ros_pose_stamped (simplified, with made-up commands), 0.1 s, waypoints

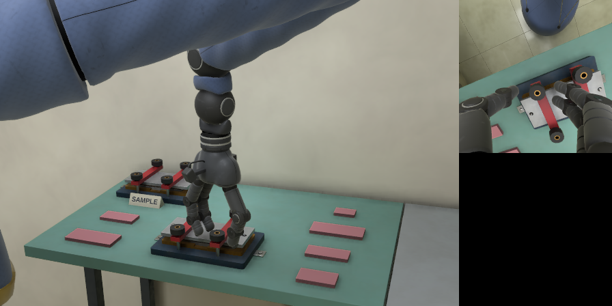R 601 -76 873, -1 0 -100, -3 100 0, 65, tips 0 -44 176, 15 45 178, -15 44 178. Base. Camera -56 -875 1376, 62 72 -31, 75 -66 -2
pose: {position: {x: 0.6012, y: -0.0759, z: 0.8728}, orientation: {x: 0.017, y: -1.000, z: 0.001, w: 0.004}}
gripper: {position: 0.0653}
thumb: {thumb_x: 0.0000, thumb_y: -0.0435, thumb_z: 0.1765}
index: {index_x: 0.0152, index_y: 0.0445, index_z: 0.1779}
middle: {middle_x: -0.0152, middle_y: 0.0440, middle_z: 0.1777}
base: {forward: 0.0000, left: 0.0000, turn_left: 0.000}

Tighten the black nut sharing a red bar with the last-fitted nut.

pose: {position: {x: 0.6007, y: -0.0761, z: 0.8729}, orientation: {x: 0.017, y: -1.000, z: 0.001, w: 0.004}}
gripper: {position: 0.0704}
thumb: {thumb_x: 0.0000, thumb_y: -0.0467, thumb_z: 0.1765}
index: {index_x: 0.0152, index_y: 0.0465, index_z: 0.1778}
middle: {middle_x: -0.0152, middle_y: 0.0466, middle_z: 0.1776}
base: {forward: 0.0000, left: -0.0001, turn_left: 0.000}
